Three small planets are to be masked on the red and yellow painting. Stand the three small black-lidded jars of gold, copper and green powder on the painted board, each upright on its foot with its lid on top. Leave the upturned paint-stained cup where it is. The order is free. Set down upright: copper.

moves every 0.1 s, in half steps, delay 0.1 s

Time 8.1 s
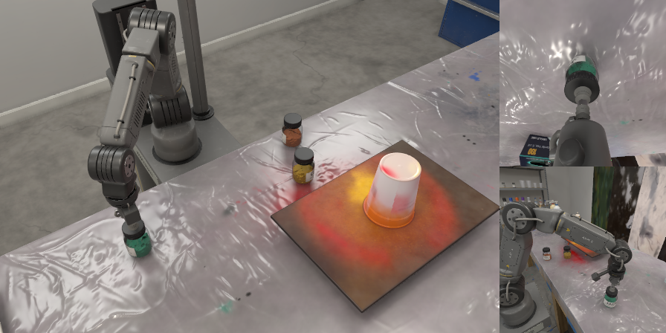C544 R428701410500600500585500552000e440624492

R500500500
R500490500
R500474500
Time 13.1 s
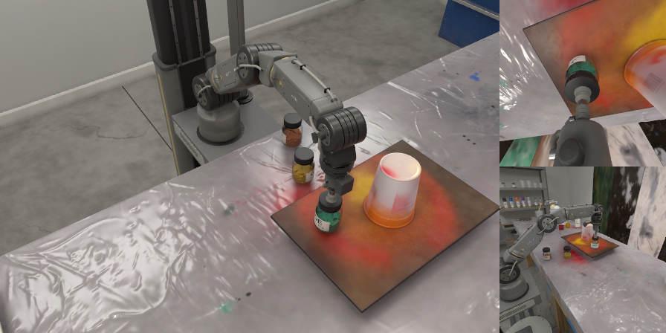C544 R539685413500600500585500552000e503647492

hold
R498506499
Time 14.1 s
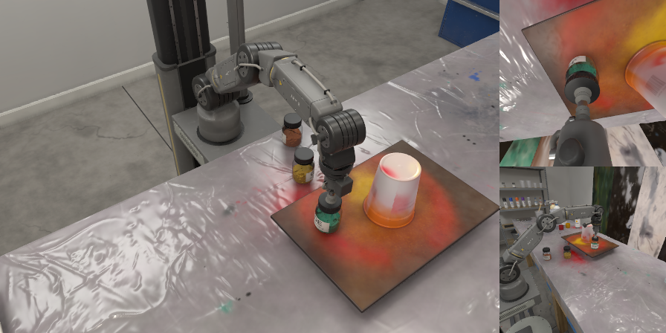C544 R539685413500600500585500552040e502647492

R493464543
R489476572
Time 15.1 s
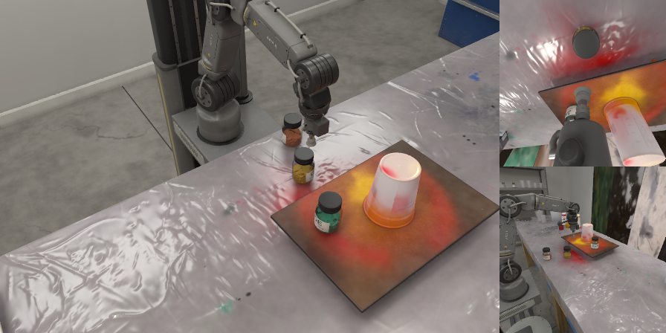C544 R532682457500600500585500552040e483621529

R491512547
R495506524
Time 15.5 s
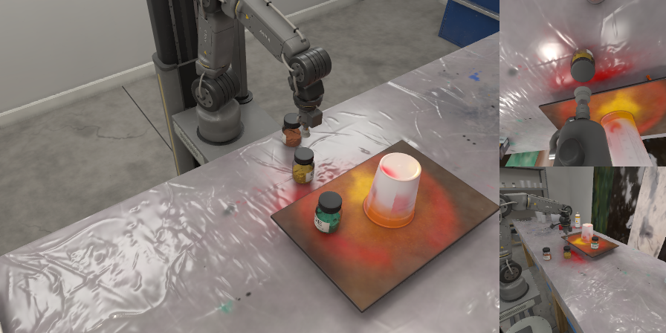C544 R530685467500600500585500552040e477619535

hold
R501524498
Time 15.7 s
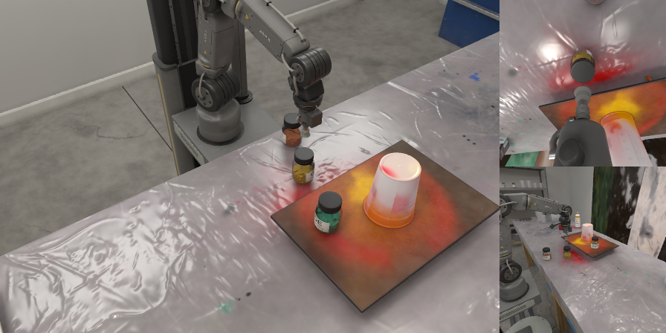C544 R530685467500600500585500552040e477619535

R501546498500500500460
R500556500
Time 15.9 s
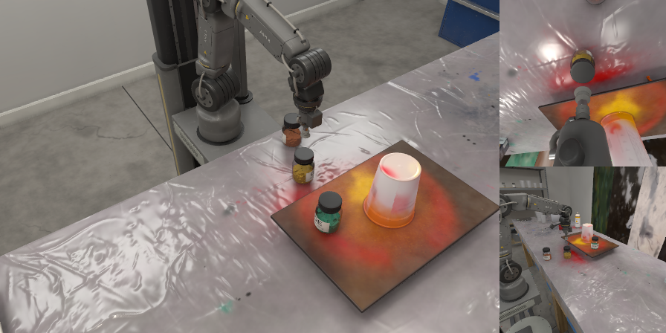C544 R530687467500600500585500552040e477619535

R500554500
R500546500
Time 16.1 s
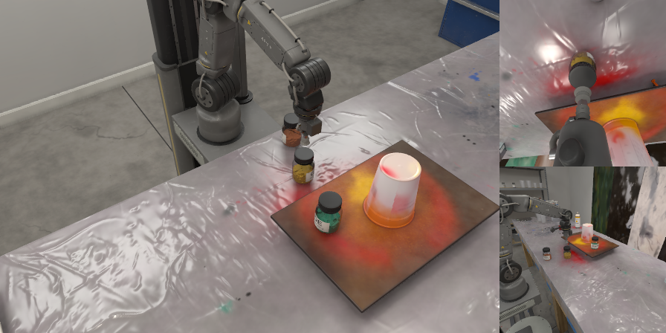C544 R530693467500600500585500552040e478619534

R500534500
R500522500
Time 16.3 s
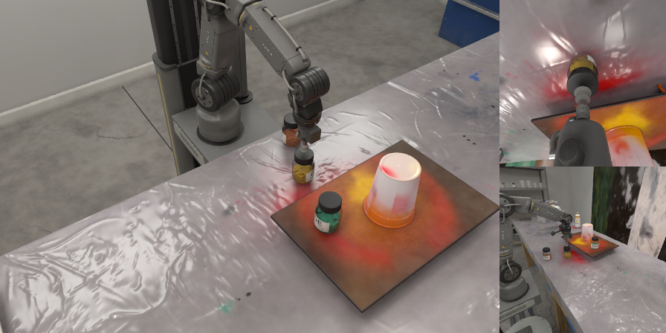C544 R530698467500600500585500552000e480620533

R500514500
R500506500
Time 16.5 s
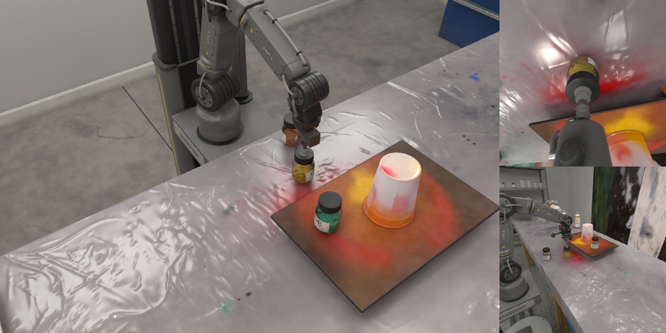C544 R530701467500600500585500552000e480620532

hold
R500496500
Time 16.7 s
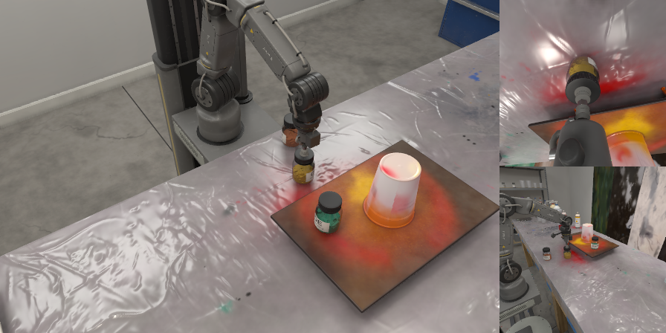C544 R530701467500600500585500552000e480620532

R500486500
R500468500
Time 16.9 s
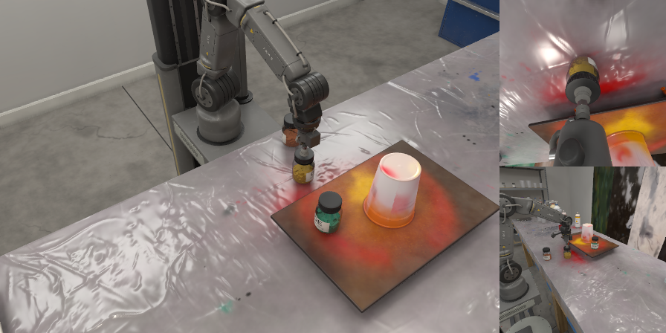C544 R530701467500600500585500552000e480620532

R500452500
R500436500
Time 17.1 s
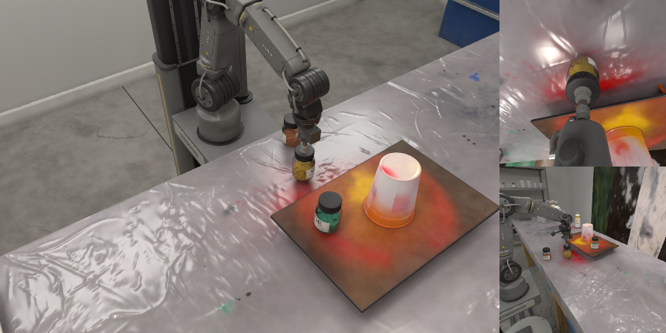C544 R530696467500600500585500552000e479620533

R500428500
R500438500
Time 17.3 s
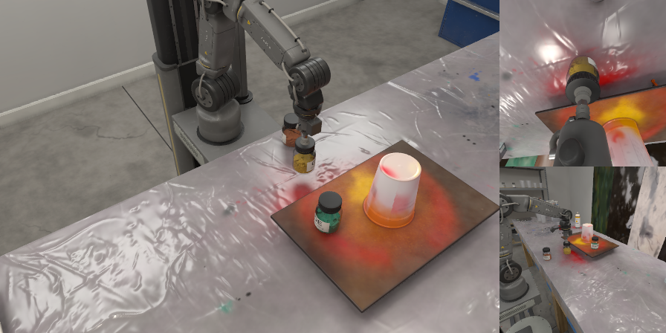C544 R530689467500600500585500552000e478619534

R500458500
R500478500
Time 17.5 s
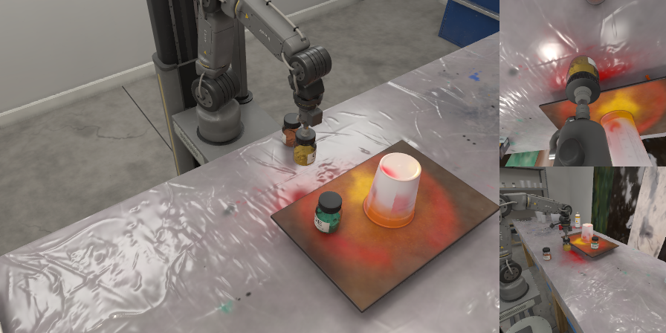C544 R530683467500600500585500552000e477619535

hold
hold
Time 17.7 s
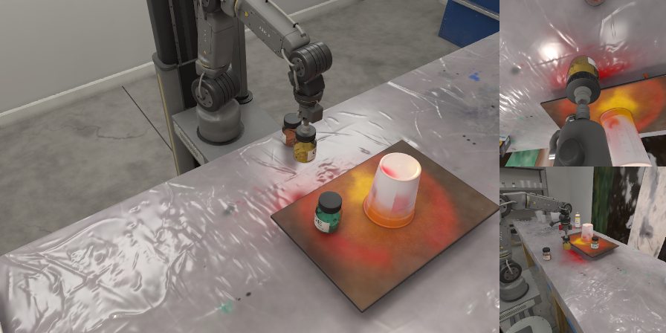C544 R530681467500600500585500552000e476619535

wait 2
R510496483
R524492463
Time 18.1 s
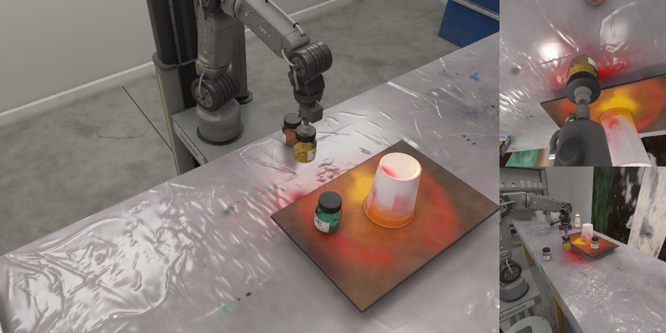C544 R530681467500600500585500552000e476619535

R538490443
R546488429
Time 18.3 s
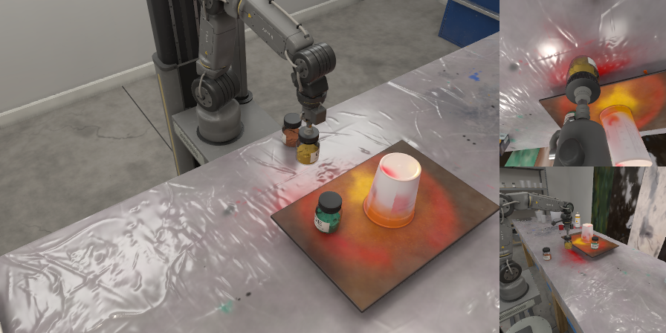C544 R532680463500600501585500552000e480620532

R553490419e570532440
R553496419
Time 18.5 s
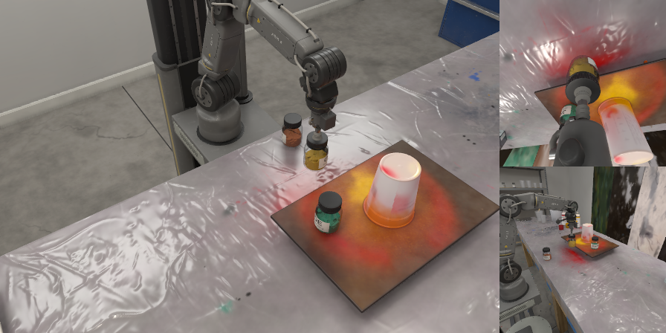C544 R537679456500600501585500552000e486622526

R552504427
R541510435
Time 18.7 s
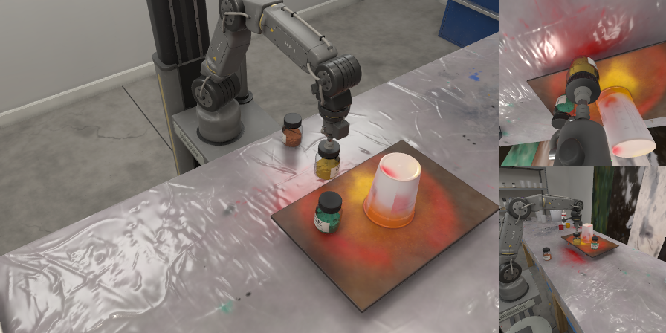C544 R543678447500600501585500552000e494627519

R527520457
R514530480
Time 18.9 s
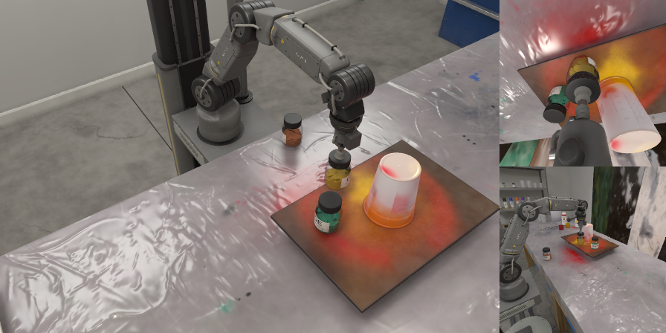C544 R548679439500600501585500552000e500632512

R505528494
R501522498
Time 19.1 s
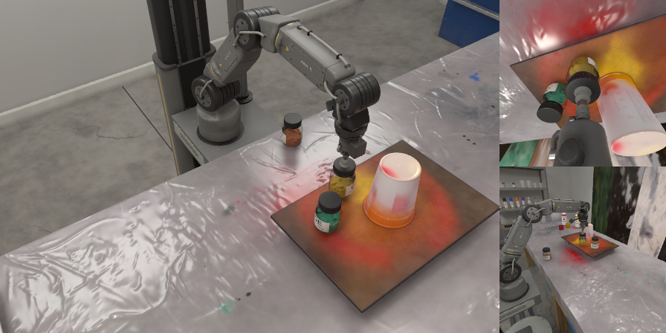C544 R550683437500600501585500552000e502634510

R500514500
R500510500500500500530
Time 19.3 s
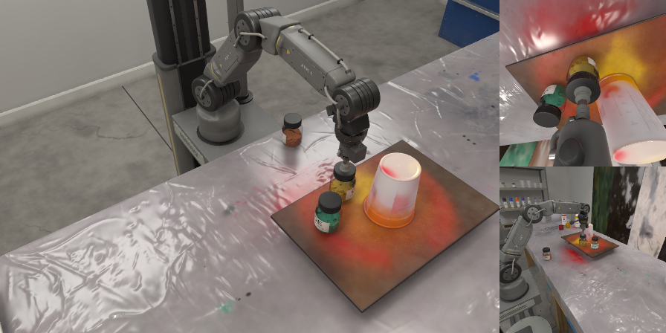C544 R550685437500600500585500552000e502634509

hold
R500506500
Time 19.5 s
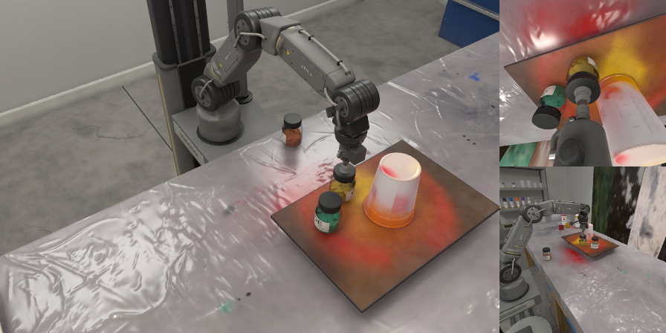C544 R550686437500600500585500552000e502634509

hold
hold
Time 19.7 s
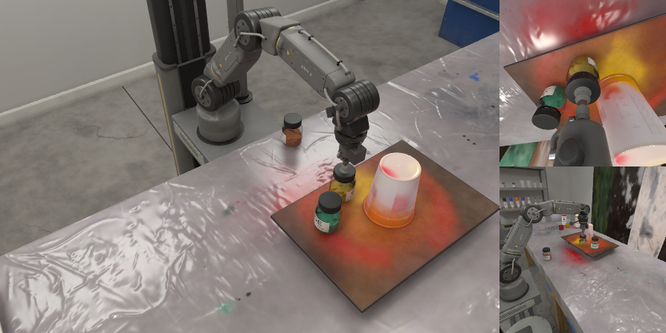C544 R550686436500600500585500552040e502634509

hold
hold
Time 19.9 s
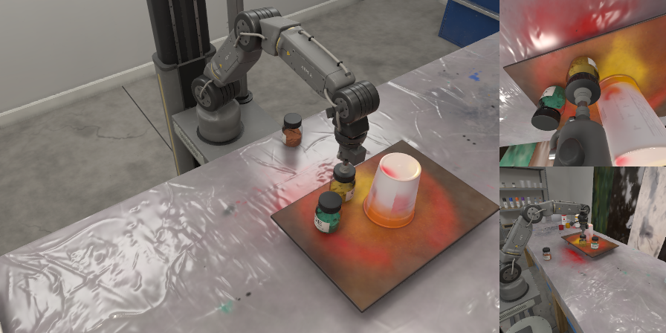C544 R550687437500600500585500552040e502634509

hold
R499486502
R498470504
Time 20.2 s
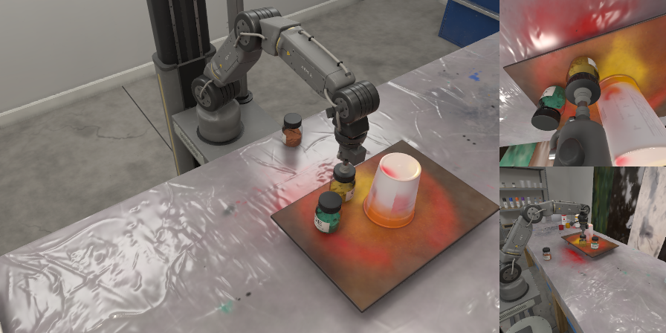C544 R550686437500600501585500552040e502634509

R494462517
R488464536
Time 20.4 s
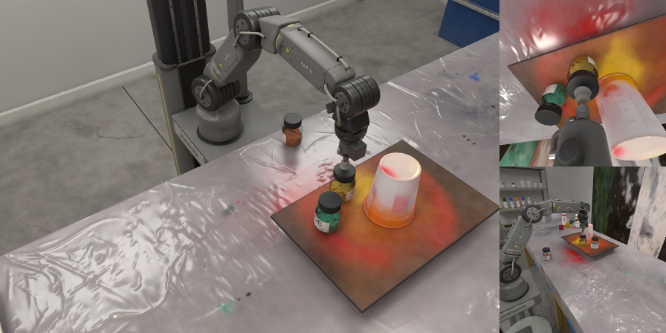C544 R550682437500600500585500552040e502634510

R477476564
R469490585
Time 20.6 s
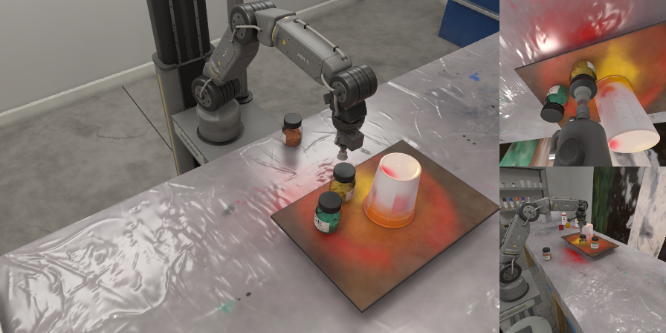C544 R548679442500600500585500552040e500631513

R464498596
R463500598
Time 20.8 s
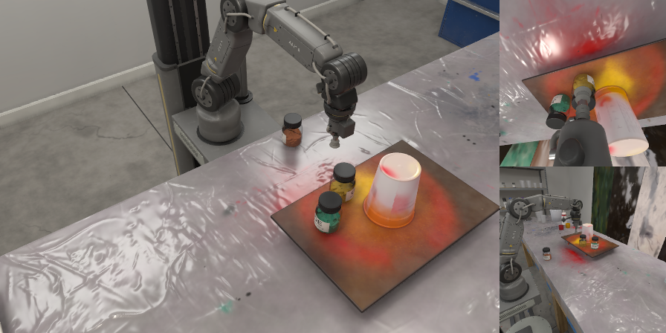C544 R544678452500600500585500552040e494626520

R464500596
R464500596
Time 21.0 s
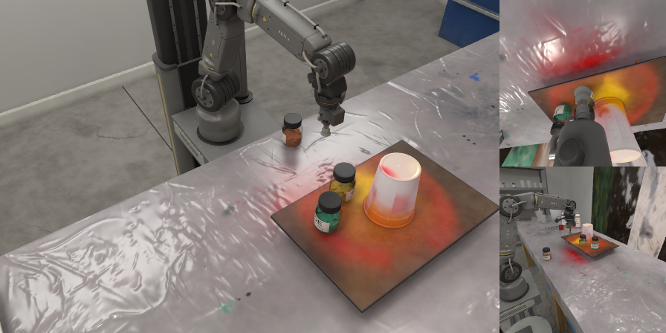C544 R540678463500600500585500552040e486622528

R464504596
R464506596
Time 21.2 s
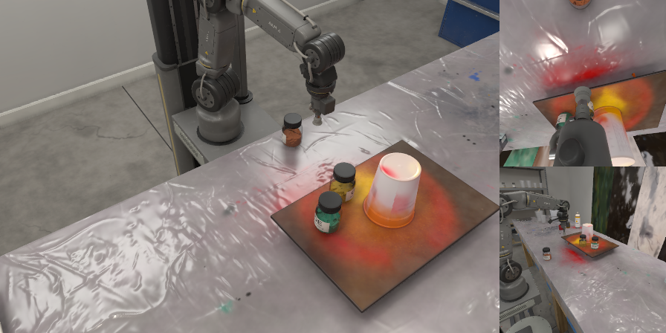C544 R536679474500600500585500552040e478619535

R467512595
R466516592
